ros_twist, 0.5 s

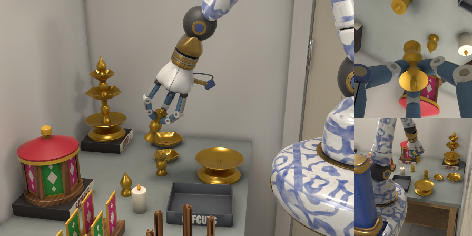R 507 -62 199, 40 -5 -91, 0 100 -6, 13, tips 0 -13 144, 12 7 144, -13 8 143. Base. Camera 237 842 555, 23 -91 -36, -97 -24 -2

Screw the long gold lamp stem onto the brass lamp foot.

twist: {linear: {x: -0.158, y: -0.101, z: -0.013}, angular: {x: -0.40, y: 0.45, z: 1.19}}
gripper: {position: 0.000}
thumb: {thumb_x: 0.000, thumb_y: 0.000, thumb_z: 0.000}
index: {index_x: 0.000, index_y: 0.000, index_z: 0.000}
middle: {middle_x: 0.000, middle_y: 0.000, middle_z: 0.000}
cmd_vel: {linear: {x: 0.000, y: 0.000}, angular: {z: 0.000}}
